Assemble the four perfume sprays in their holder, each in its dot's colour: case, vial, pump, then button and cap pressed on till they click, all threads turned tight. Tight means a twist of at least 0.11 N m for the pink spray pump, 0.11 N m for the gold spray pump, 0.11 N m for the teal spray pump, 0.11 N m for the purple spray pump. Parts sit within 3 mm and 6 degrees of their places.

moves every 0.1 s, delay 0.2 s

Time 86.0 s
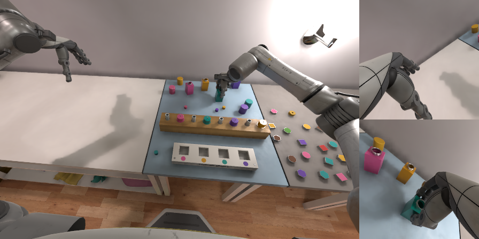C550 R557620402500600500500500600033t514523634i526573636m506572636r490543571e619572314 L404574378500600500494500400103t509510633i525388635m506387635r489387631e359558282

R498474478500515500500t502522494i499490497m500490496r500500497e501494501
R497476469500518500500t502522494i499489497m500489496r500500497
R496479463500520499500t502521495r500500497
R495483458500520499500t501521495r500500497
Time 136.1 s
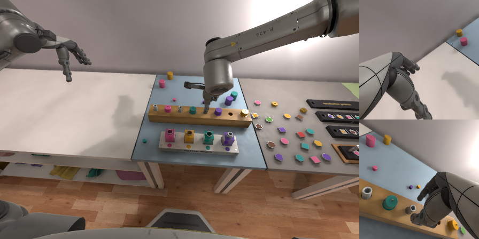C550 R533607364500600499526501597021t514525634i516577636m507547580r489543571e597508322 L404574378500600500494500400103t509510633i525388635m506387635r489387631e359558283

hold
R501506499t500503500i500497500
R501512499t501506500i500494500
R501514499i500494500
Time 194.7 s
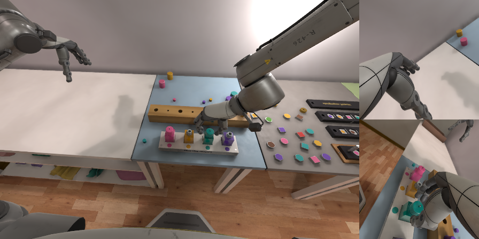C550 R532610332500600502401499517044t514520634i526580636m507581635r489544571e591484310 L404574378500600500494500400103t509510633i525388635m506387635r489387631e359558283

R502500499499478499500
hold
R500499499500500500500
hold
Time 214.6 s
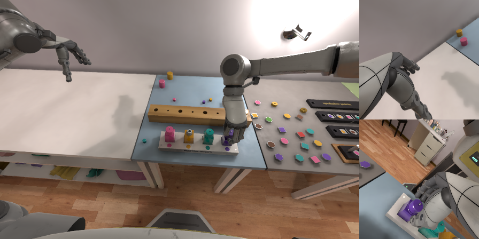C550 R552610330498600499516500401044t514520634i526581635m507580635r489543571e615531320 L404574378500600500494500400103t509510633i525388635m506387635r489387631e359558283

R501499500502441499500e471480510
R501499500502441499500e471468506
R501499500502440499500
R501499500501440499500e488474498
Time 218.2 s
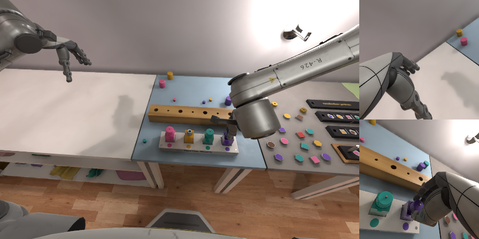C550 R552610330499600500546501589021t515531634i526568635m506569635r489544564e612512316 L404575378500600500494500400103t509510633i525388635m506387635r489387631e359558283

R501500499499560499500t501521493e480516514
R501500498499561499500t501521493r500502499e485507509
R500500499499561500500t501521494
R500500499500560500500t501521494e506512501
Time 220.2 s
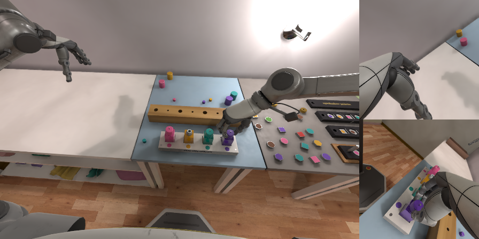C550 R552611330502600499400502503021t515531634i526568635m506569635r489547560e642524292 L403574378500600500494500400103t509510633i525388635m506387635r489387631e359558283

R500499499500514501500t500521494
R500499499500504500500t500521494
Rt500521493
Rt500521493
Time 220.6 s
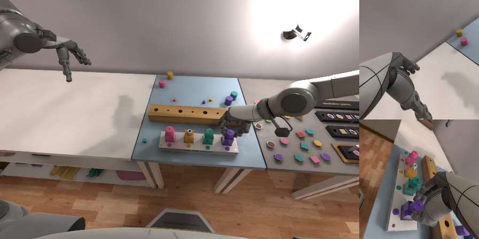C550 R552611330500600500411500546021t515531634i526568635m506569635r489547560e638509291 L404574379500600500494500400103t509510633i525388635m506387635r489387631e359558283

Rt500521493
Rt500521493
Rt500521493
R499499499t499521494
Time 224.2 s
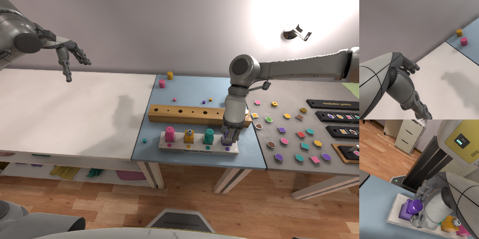C550 R552611330500600500474500404043t514521634i526580635m506580635r489543571e622533315 L404574378500600500494500400103t509510633i525388635m506387635r489387631e359558283

Rt502510500i499489500m500489500
R501499499500501500500t500503501i499497500m500495500
R501500499500503500500t500501500i499497499m500499500
R501500499500509500500t501511497i499494498m500497498r500500499
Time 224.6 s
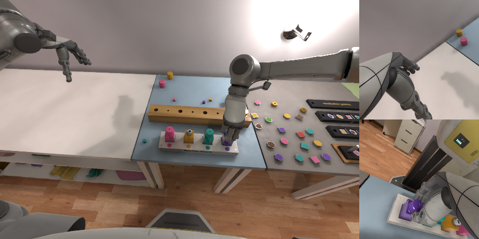C550 R552611330500600500473500404023t515529634i526570636m506569636r489543571e623533315 L404574378500600500494500400103t509510633i525388635m506387635r489387631e359558283

R501501499500520500500t502519494i499490497m500493497r500500497
R501500499501534500500t502523493i498488496m500491496e522498480
R501500498501543501500t502521493r500500497
R501500498500546501500t502522493i497486496m500490496r500500497
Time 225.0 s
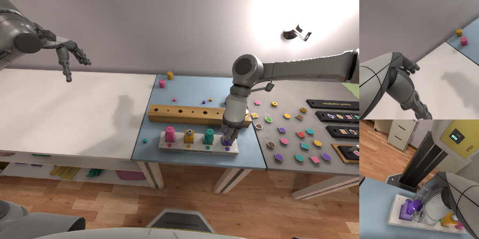C550 R552611330501600499460500408022t515530634i526569636m506568635r489543570e625533313 L404574378500600500494500400103t509510633i525388635m506387635r489387631e359558283

R501500498500542501500t502522493i498486496r500500497
R501500499500536501500t502522493r500500497
R501500499500531501500t502522493m499491497r500501497
R501500498500529501500t502523493r500501497
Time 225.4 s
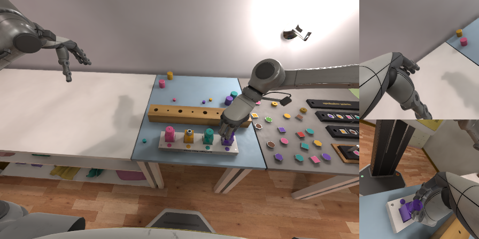C550 R552611330501600500415500447021t515530634i526568636m507567635r489543566e636531301 L403574378500600500494500400103t509510633i525388635m506387635r489387631e359558283

R500500498500524500500t502523493
R500499498500514500500t502523492i497489496r500501498
Rt502523493
Rt502523493i497490497m500490496r500501499
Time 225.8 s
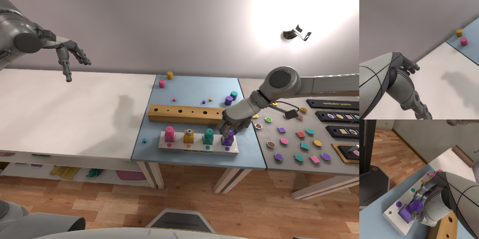C550 R552611330500600499401500484020t515530634i527566636m507567635r489544562e641529294 L403574378500600500494500400103t509510633i525388635m506387635r489387631e359558283

Rt502523493r499502499
Rt501514496i498494498m500494497r500501500
Rt500502500i500499500m499499500r500499500
Rt500499500i500501500m499500500
Rm500501500
R500500499501500500500i500501500
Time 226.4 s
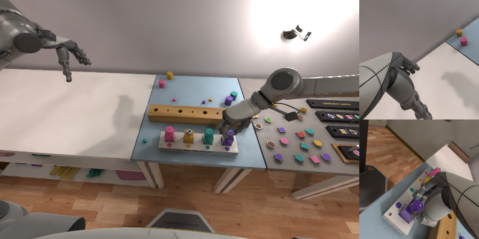C550 R552611330500600499401500488023t515528635i527567636m507568636r489546561e642528293 L404574378500600500494500400103t509510633i525388635m506387635r489387631e359558283

Rt500500499i500501500m500501500
R501499499500499500500t500497499i500504499m500504500
R501497499t499494500i500510500m500509500r500499505
R500494499500498500500t499491500i499512500m500511500r500499506
R500488499500495500500t499491500i499512500m500511500r500500507
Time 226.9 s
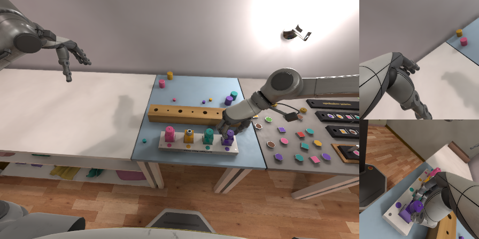C550 R552611330500600500401500487026t515526634i527569636m507570636r489545561e642528293 L404574378500600500494500400103t509510633i525388635m506387635r489387631e359558283

R501485500500486500500t499495500r500500506e493496508
R503486502500470500500t500499500e486499519
R504489505500455500500
R506491508500446500500
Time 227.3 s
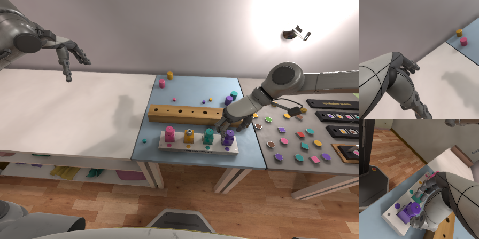C550 R552607330500600500402500478049t513517634i526583635m507583636r489544568e641527294 L404574378500600500494500400103t509510633i525388635m506387635r489387631e359558283

R507493509500443500500
R508495510500442499500r500499501
R509497510500442499500
R509497510500442499500e459495532
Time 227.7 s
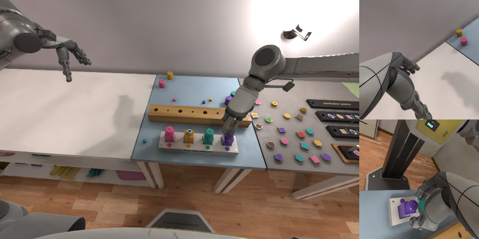C550 R554603333499600500440500420050t513518634i526584635m507584636r489544571e631529306 L404574378500600500494500400103t509510633i525388635m506387635r489387631e359558283

R510498511500442499500
R510498512501442498500
R510499512501442498500e468480515
R511499513501442499500e470467509
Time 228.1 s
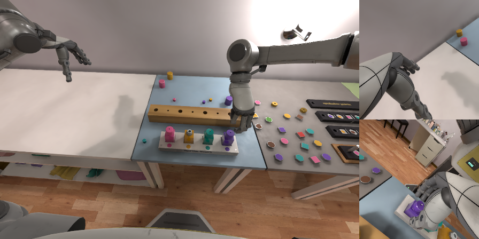C550 R558602338498600500517500401050t513518634i526584635m507584636r489543572e617527318 L404574378500600500494500400103t509510633i525388635m506387635r489387631e359558283

R512499513501442499500e478465502
R513500513501441499500e487473498
R513501514501441499500e499481493
R514501515501442499500e510484488
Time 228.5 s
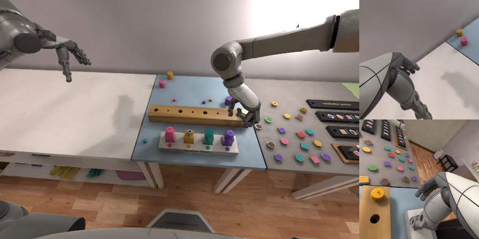C550 R562602343499600500583501445050t513518634i526584635m507584636r489543572e607517321 L404574378500600500494500400103t509510633i525388635m506387635r489387631e359558282

R515502516501442499500e519487483
R515503517501442500500e532493477
R515503518501442500500e540498471
R517505519501445500500e542502467
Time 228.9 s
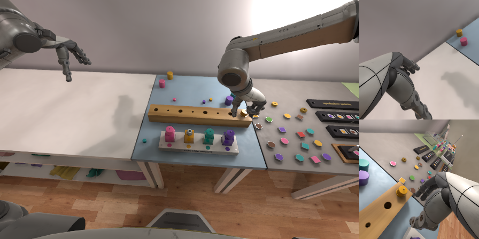C550 R567603350500600499597501523050t513518634i526584635m507584636r489543572e610509316 L404574378500600500494500400103t509510633i525388635m506387635r489387631e359558283

R517507519501452500500e538505468
R516508518501464501500e530506474
R513507514502476501500
R508504508
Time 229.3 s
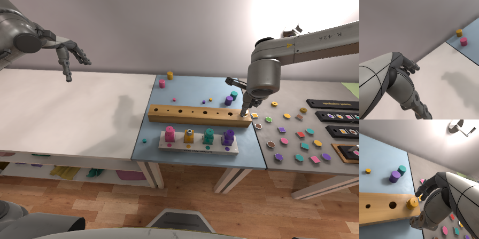C550 R573605358501600499555501584050t513518634i526584635m507584636r489543572e626510304 L404574378500600500494500400103t509510633i525388635m506387635r489387631e359558283

R503501502
hold
R500499498500499500500
hold
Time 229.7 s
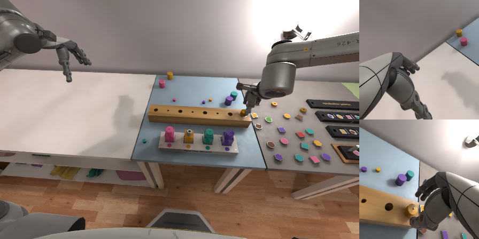C550 R576607362500600500536500593050t513518634i526584635m507584636r489543572e631511300 L404574378500600500494500400103t509510633i525388635m506387635r489387631e359558283

hold
R501505499t500503500i500497500m500497500
R501511499t501505500i500495500m500495500
R501515499m500494500
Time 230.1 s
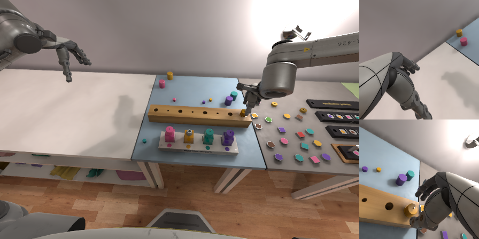C550 R576607362500600500535500594050t513518634i526584635m507584636r489543572e631511299 L404574378500600500494500400103t509510633i525388635m506387635r489387631e359558283

R500515499t501504500i500495500m500494500
R500512499t501504500i500495500m500494500
R500508499i500495500m500494500
R501504499t501504500i500495500m500494500
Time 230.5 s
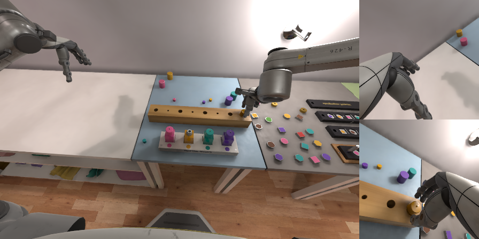C550 R576613362500600500535500594039t514522634i526578635m507577636r489543572e631514302 L404574378500600500494500400103t509510633i525388635m506387635r489387631e359558283

Rt501504500i500495500m500494500
Rt501504500i500495500m500494500
Rt501504500i500495500m500494499
Rt500499500i500495500m500499499e497498502
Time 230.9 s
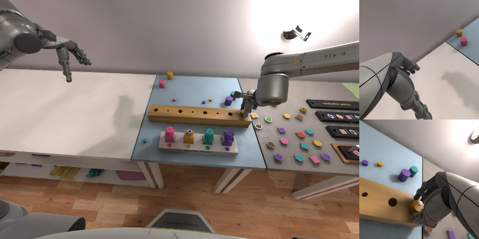C550 R576615362500600500535500594028t515527634i526572635m507570636r489543572e630516303 L404574378500600500494500400103t509510633i525388635m506387635r489387631e359558283

Ri499495500e491489504
Rt501507499i499498500m500496499e483480507
Rt502516497i499496498m500492498r500500497e478474509
R500499499t501515497m500493498e475473510
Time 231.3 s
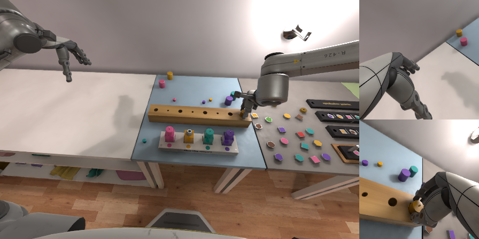C550 R576615362500600500535500594025t515526634i526567636m507568635r489543572e629514303 L404574378500600500494500400103t509510633i525388635m506387635r489387631e359558283

Rt501516496i499494498m500493497r500500497e472474510
R500495499t501516496i499493498m500492497r500500497e476476506
R501487499500500500500t501516496r500500497e487481498
R501478499t501516495m499491496r500500497e497483492
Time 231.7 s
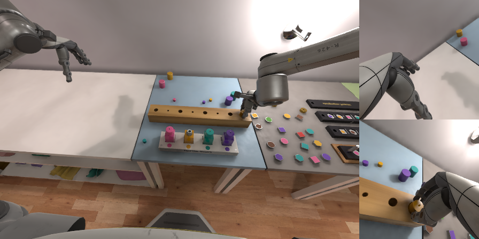C550 R576615362500600500535500594022t515529634i526568635m507567636r489543569e620503306 L404574378500600500494500400103t509510633i525388635m506387635r489387631e359558283

R501472499t501517496i498492498r500501497e502484487
R495470496t501517496r500501497e500483488
R483474491500498500500t501517495i498492497r500501497e494484493
R469479485500494500500t501518495m500491496r500501497e487485499
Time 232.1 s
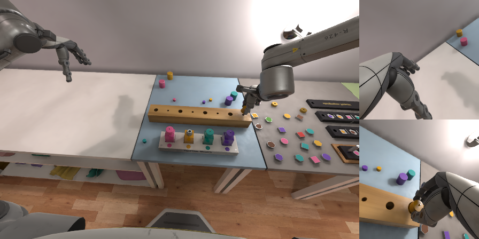C550 R576608362500600500535500594022t515529634i526568635m506567635r489543565e617495303 L404574378500600500494500400103t509510633i525388635m506387635r489387631e359558283

R459484480500489500500t501518495e483487503
R453487478500481500500t501518495r500501499e484489503
R451488477500472500500t501518495r500502499e488490501
R452490477499464501500t501520494i499491497m500489496e492491498
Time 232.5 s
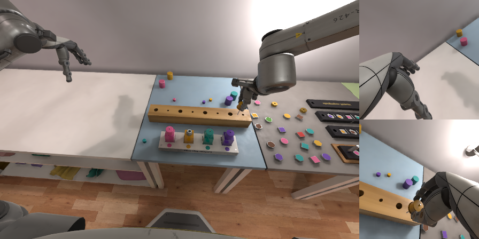C550 R565599357500600500527500596022t515529634i525568635m507567635r489545561e613488301 L404574378500600500494500400103t509510633i525388635m506387635r489387631e359558283

R455490478499457501500t501521493i499490497e496491495
R459491480500453501500t501521493m499489495e494490494
R464492481499452501500t501521494e482482495
R471495484499458501500t501521494e457470497
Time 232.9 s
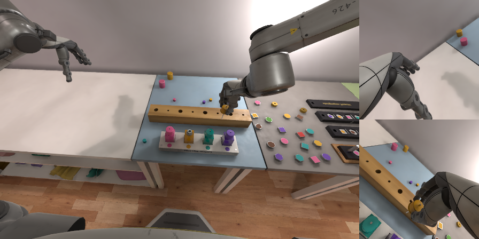C550 R545595348501600500480501598022t515529634i526568635m507567636r489547560e609484300 L404574378500600500494500400103t509510633i525388635m506387635r489387631e359558283

R481495492501472502500t501521494e438463497
R490496497502483502500t501521494e441470497
R494497496500487501500t501521494e458482499
R495498497500488501500t501521494e473492501
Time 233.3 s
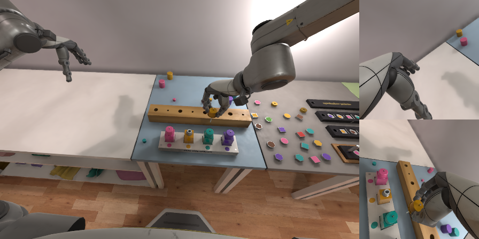C550 R533592342501600500431500572021t515529634i526568635m506566635r489547560e594473297 L404574378500600500494500400103t509510633i525388635m506387635r489387631e359558283

R495499497499487500500t501521494e480496503
R495499496500488500500t501521494e483498503
R492498495500486500500t501521494e484498503
R486498493500475500500t500521494
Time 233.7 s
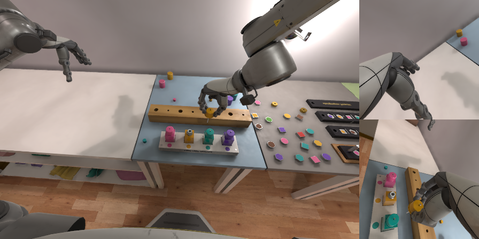C550 R531591341500600500419500558021t515529634i526568635m506566635r489547560e583468297 L404574378500600500494500400103t509510633i525388635m506387635r489387631e359558283

R480498490500462500500t500521494
R478499489500455500500t500521494
R479500489500454500500t500521494
R481501490500455500500t500521494e471513517
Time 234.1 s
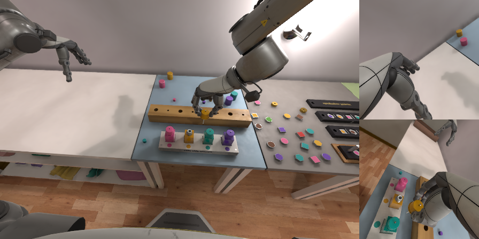C550 R525591338500600500404500527021t515529634i526568635m506566635r489547560e574467298 L404574378500600500494500400103t509510633i525388635m506387635r489387631e359558283

R482501491500458501500t500521494e470514517
R485502492500465501500t500521494
R489502494500473500500t500521494
R495501496500485500500t500521494
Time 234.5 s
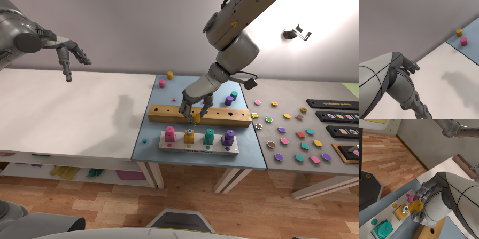C550 R517591334500600500407500464021t515529634i526568635m506566635r489547560e563471304 L404574378500600500494500400103t509510633i525388635m506387635r489387631e359558283

Rt500521494
Rt500521494
Rt500521494
R501499499500500500500t500521494
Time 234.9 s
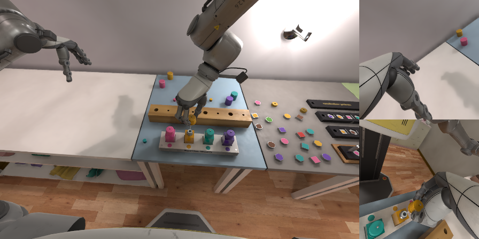C550 R514592332500600500419500441021t515529634i526568635m506566635r489547560e559474306 L404574378500600500494500400103t509510633i525388635m506387635r489387631e360558283

Rt499521494
R501502499t499521494
R500507499t499521494
R500511499t499521494
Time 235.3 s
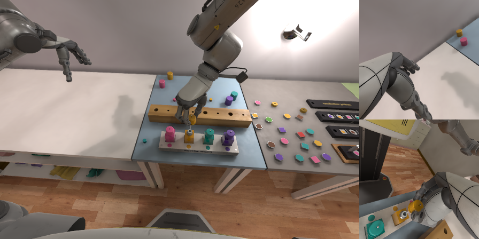C550 R513592332500600500419500441021t515529634i526568635m506566635r489547560e559474306 L404574378500600500494500400103t509510633i525388635m506387635r489387631e359558283

R500513499t499521494
R501516499t499521494
R501521498t499521494
R501523499t499521494
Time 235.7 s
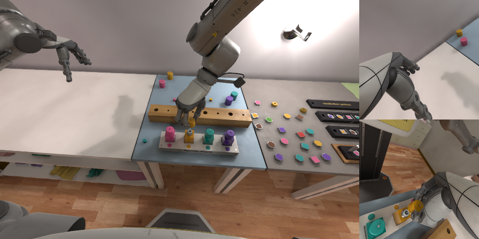C550 R513597332500600500419500441021t515529634i526567635m506566635r489547560e558476309 L404574378500600500494500400103t509510633i525388635m506387635r489387631e359558283

R501522499t499521494
R501518499t499521494
R501514498t499521494
R501509499t499521494
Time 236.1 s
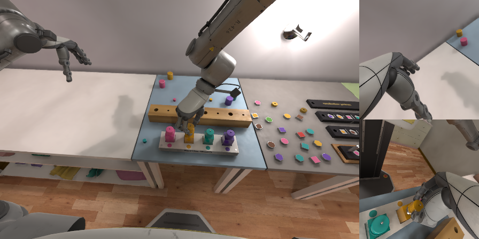C550 R513606332500600500419500441021t515529634i526567635m506566635r489547560e558482314 L404574378500600500494500400103t509510633i525388635m506387635r489387631e359558283

R501507499t499521494
R501505499t498521494
Rt498521494
Rt498521494
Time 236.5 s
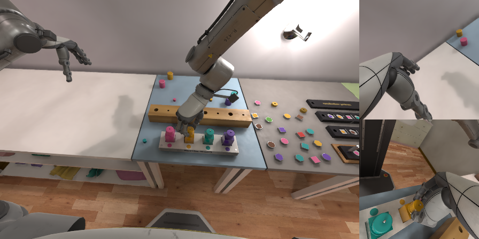C550 R513610332500600500419500441021t515529634i526567635m506566635r489547560e558486317 L404574378500600500494500400103t509510633i525388635m506387635r489387631e359558283

R501502499t498521494
Rt498521494
R501502499500511500500t498521494
R500502499500534500500t498521494
R501502499500554501500t498521494
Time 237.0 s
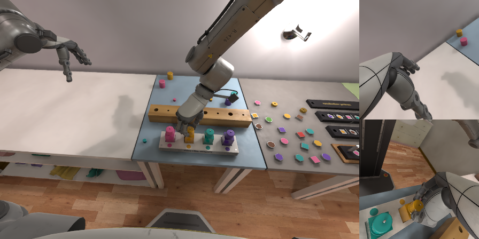C550 R513610333500600500418500442021t515529634i526567635m506566635r489547560e558486317 L404574378500600500494500400103t509510633i525388635m506387635r489387631e359558283

R501502499501562501500t498521493
R501502499500562501500t498521494
R502503497499557500500t498522494i498492498e579542511
R503503497499555500500t498522494e567554515
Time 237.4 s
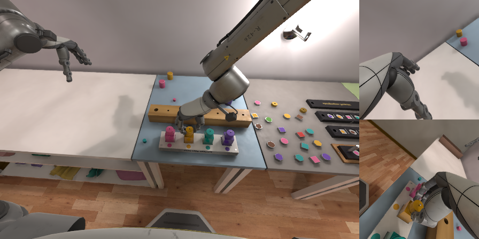C550 R513610333500600501401500511021t515528634i526567635m506565634r489547560e570484315 L404574378500600500494500400103t509510633i525388635m506387635r489387631e359558283

R503502498500558500500t498522494m501492497e535553519
R501502499500562501500t502522494i498491497m500491497
R500502498500564501500t502521494e463526524
R500502498501564500500t502521494m500490496
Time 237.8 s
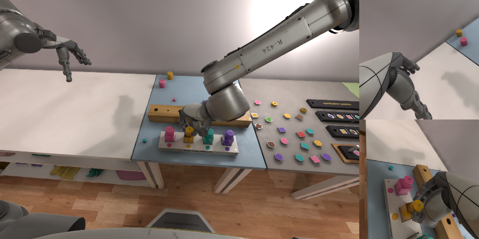C550 R513610333501600499439501580021t515529634i526567635m507566635r489547560e593499320 L404574378500600500494500400103t509510633i525388635m506387635r489387631e359558283

R499502498501563499500t502521494i499490497m500490496e440516519
R500502498501563499500t502521494
R500502498500563499500t502521494
R500502498500563500500t502522494
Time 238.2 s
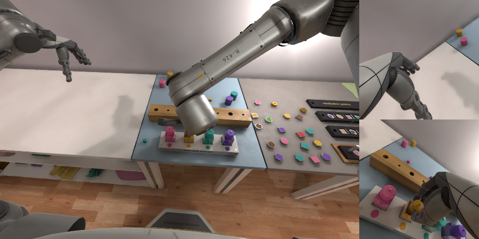C550 R513610333499600500524501597021t515529634i526567635m506566635r489547560e576508328 L404574378500600500494500400103t509510633i525388635m506387635r489387631e359558283

R500503499500564500500t502521494e476527509
R500503499500564500500t502521494
R500502499500564500500t502521494e488515504
R500502500499563500500t502521494e497513503
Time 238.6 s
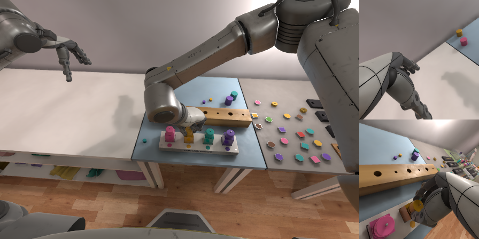C550 R513610332500600500591500542021t515529634i526567635m506565634r489547560e563517332 L404574378500600500494500400103t509510633i525388635m506387635r489387631e359558283

R500502500500563500500t502521494
R501502500500564501500t502521494
R501502500500564501500t502521494
R501502501500564501500t502521494
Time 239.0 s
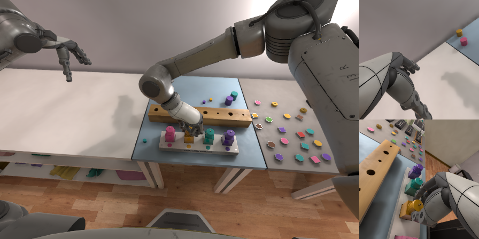C550 R514610332501600500590500457021t515529634i526567635m506566635r489547560e562523333 L404574378500600500494500400103t509510633i525388635m506387635r489387631e360558283

R501502500500564501500t502521494
R501502500500564501500t502521494
R501502500500564501500t502521494
R502501500500564501500t502521494
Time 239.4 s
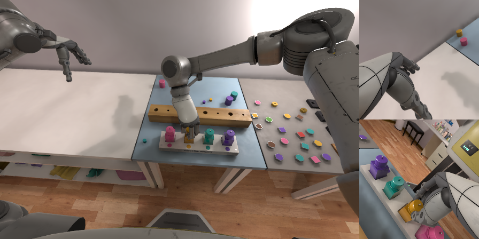C550 R513611332500600500522500403021t515529634i526568635m506566635r489547560e577531334 L404574378500600500494500400103t509510633i525388635m506387635r489387631e359558283

R502501500500564501500t502521494
R502501500500564501500t502521494
R502501500500564501500t502521494
R502501499500559502500t502521494
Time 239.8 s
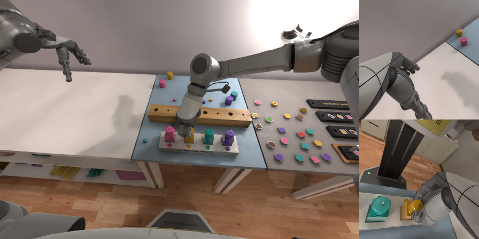C550 R513611332501600501438501421021t515529634i526568635m506566635r489547560e598533328 L404574378500600500494500400103t509510633i525388635m506387635r489387631e359558283

R502501499500539502500t502521494
R501500498500516502500t502521494m500489496
R501501499t502521494
Rt503521494
